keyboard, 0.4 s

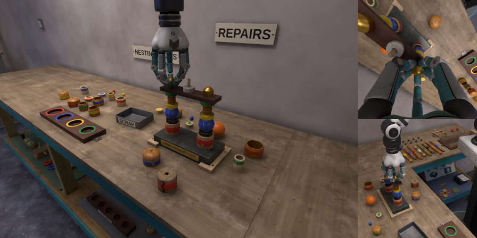R -23 167 586, 1 100 0, -69 0 73, 21, tips 0 -17 146, 17 -6 146, 12 16 146, -11 16 146, -17 -5 146. Base. Camera 387, 0 45 89, 100 1 0

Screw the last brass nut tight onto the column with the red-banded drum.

> a2 s1 e46 x14 thumb 0 1 -1 index 1 0 1 little 0 -1 1
